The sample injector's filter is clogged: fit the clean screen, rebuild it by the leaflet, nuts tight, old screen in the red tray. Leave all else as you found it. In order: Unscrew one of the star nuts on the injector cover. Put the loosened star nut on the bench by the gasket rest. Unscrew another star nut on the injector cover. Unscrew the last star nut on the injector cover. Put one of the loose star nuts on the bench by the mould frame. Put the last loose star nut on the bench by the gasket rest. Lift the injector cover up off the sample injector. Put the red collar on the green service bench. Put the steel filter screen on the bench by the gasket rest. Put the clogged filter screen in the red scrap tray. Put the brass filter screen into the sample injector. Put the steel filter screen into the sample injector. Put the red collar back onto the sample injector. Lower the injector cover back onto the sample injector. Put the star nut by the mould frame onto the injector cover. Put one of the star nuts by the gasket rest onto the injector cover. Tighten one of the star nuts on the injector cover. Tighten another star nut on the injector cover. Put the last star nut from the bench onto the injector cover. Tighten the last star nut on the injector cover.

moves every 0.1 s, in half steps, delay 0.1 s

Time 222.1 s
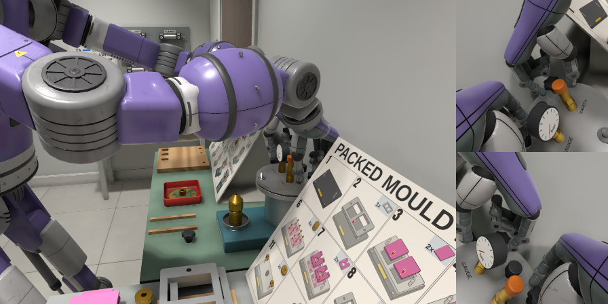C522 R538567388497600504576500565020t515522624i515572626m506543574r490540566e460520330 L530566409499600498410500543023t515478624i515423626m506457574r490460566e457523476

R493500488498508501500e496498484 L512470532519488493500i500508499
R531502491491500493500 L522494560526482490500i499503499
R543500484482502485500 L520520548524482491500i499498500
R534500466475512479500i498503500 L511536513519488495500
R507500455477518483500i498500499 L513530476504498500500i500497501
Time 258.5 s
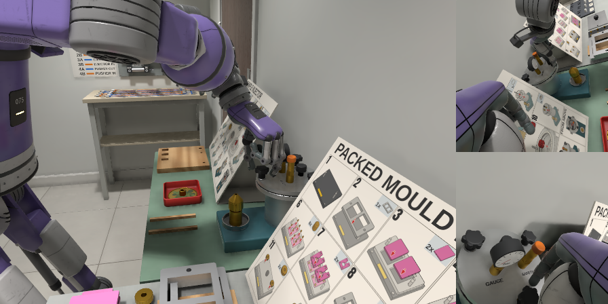C522 R517567395500600500579500439021t515521624i515572625m506543573r490540566e469497343 L484541465500600500429500571022t515479624i515428625m506456574r490460566e409499526

hold
Rt500503500i500495500
Rt500503500i500494500
Rt500503500
Rt500503500i500497500
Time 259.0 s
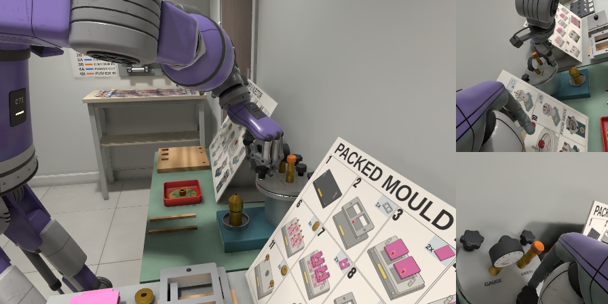C522 R517567394500600500579500439014t515526624i515566626m506543574r490540566e469497343 L484540465500600500429500571022t515479624i515428625m506456574r490460566e409499526

Rt501507499i502490498
Rt503525491i505473489m500500498r500500498
Rt505540481i508459477m500500497r500500497
Rt506545476i508456472m500500497r500500497
R501500502500510500500t506545476i508456472m500500497r500500497
R501500502500518500500t506539481i507461478m500500497r500500497e503498518
R500500500500524500500t507540480i508458477m500500497r500500497
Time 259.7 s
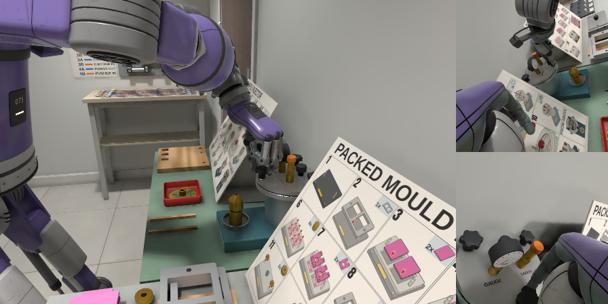C522 R517567394500600500577500437009t514530624i516564625m506543571r490540562e469498344 L484541465500600500429500571022t515479624i515428625m506456574r490460566e409499526

R500500500500524500500t509543476i509455472m500500497r500500497
R499500498500526500500t510544476m500500497r500501497
R499500498500526500500t512543476m500500497
R499500498500524500500m500500497r500501498
R499500498500524500500
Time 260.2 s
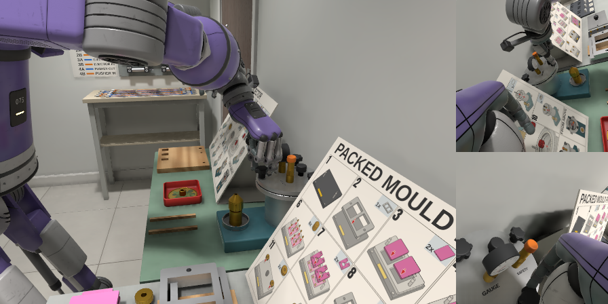C522 R517567395500600500562500422008t509530623i517564625m506544566r490541558e469499349 L484541465500600500429500571022t515479624i515428625m506456574r490460566e409499526

R499500496500526500500t516543476m500501498r500501499
R497500497501524502500
R497500497499516503500
Rt518543476i508456474r500501499
hold
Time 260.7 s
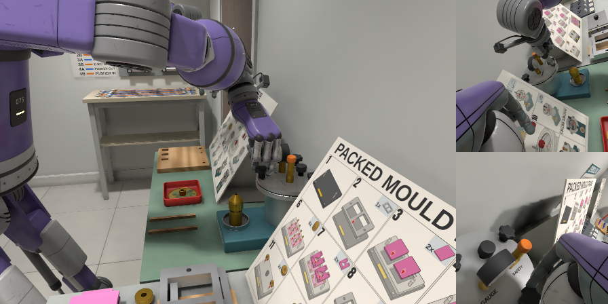C522 R517567395500600500547500412008t508531623i517564625m506545563r490542556e469501354 L484541465500600500429500571022t515479624i515428625m506456574r490460566e409499526

R497500497500502500500t518543475
hold
hold
R499500498t514534485i505464483
Rt504512497i501486496
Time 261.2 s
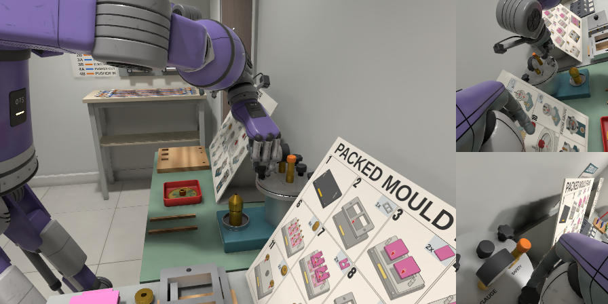C522 R517567395500600500546500411009t511531623i517564625m506545563r490543555e469501354 L484541465500600500429500571022t515479624i515428625m506456574r490460566e409499526

Rt499499500i501500500
R499500498t499499500i500501500
Rt500499500i500502500
Rt500499500i499502500
Rt501494500i499506500m500500502r500499502
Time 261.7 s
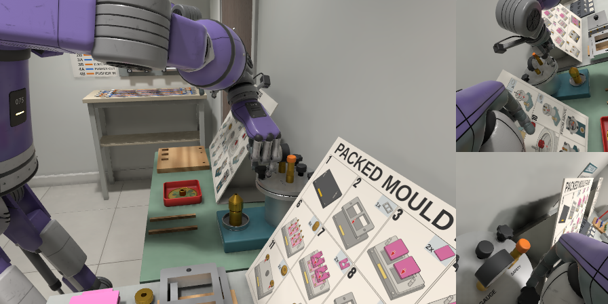C522 R517567394500600500546500411013t510527624i517566626m506545563r490543555e469501354 L484541465500600500429500571022t515479624i515428625m506456574r490460566e409499526

R500496500t504487500i499513500m500499506r500499505
R497474497500496500500t504487500i499514499r500497506
R493452492500488500500t503492501i499507500m500500506r500498506e503464473
R479448478500476500500t502498501i499501500m500500506r500499505
R461454463500466500500r500500504
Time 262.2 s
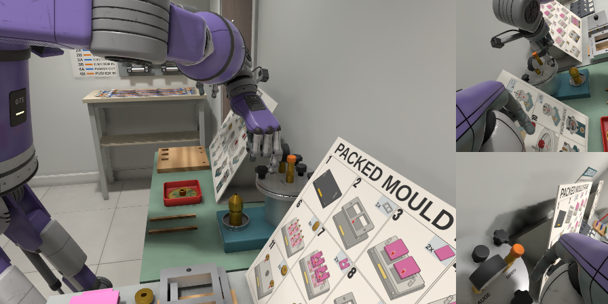C522 R516562394500600500549500413033t513514624i516581625m506544569r490540562e469497351 L484541465500600500429500571022t515479624i515428625m506456574r490460566e409499526

R448462451500462500500
R442466447501460502500m500500501
R439468444501458502500
R439470444501460502500e462468403
R438472442498460501500e455468402
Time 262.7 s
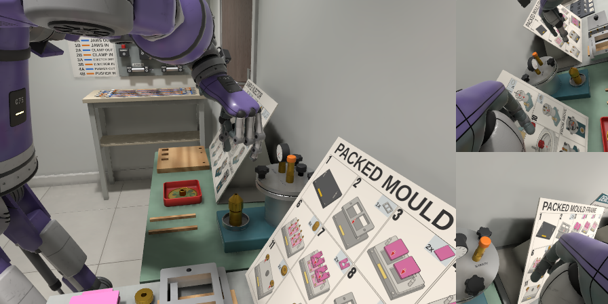C522 R503552382501600500575500434032t515514625i515580625m506544574r490540566e465489327 L484541465500600499429500571022t515479624i515428625m506456574r490460566e409499526

R438474442499460503500e447476402
R441478445499460503500e440486407
R444476446501458502500e427488407
R449482455501460502500e427492418
R459488464500462500500
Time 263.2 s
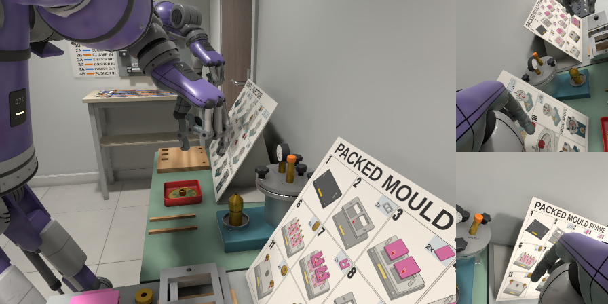C522 R488545367501600500594499466032t515514625i515580625m506544574r490540566e450483303 L484540465500600500429500571022t515479624i515428625m506456574r490460566e409499526

R478492480500476500500
hold
hold
hold
hold
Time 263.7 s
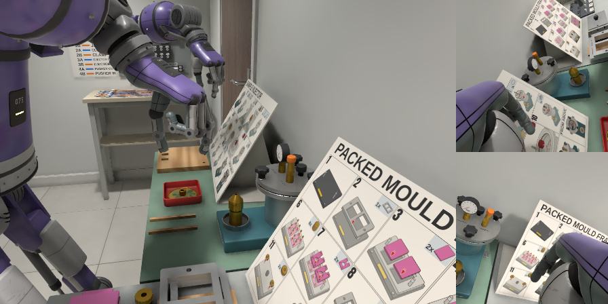C522 R482543363500600500599500483032t515514625i515580625m506544574r490540566e440483293 L484541465500600500429500571022t515479624i515428625m506456574r490460566e409499526

hold
hold
hold
hold
hold
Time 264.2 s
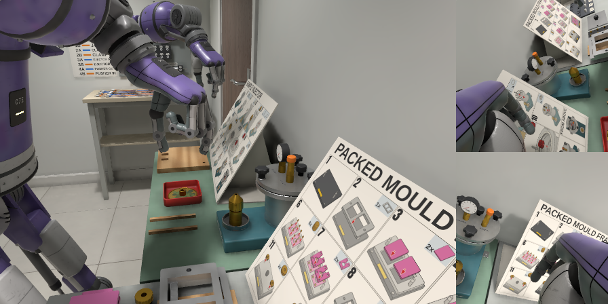C522 R482543363500600500599500483032t515514625i515580625m506544574r490540566e440483294 L484541465500600500429500571022t515479624i515428625m506456574r490460566e409499526

hold
hold
hold
hold
hold
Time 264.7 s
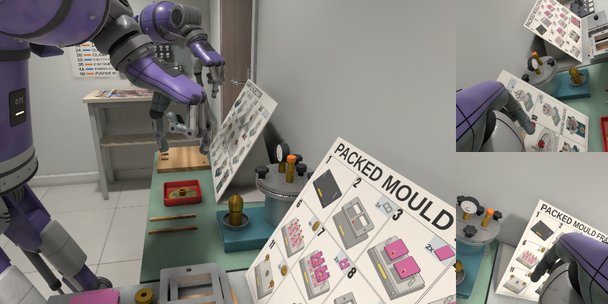C522 R482543363500600500599500483032t515514625i515580625m506544574r490540566e440483294 L484541465500600500429500571022t515479624i515428625m506456574r490460566e409499526

done
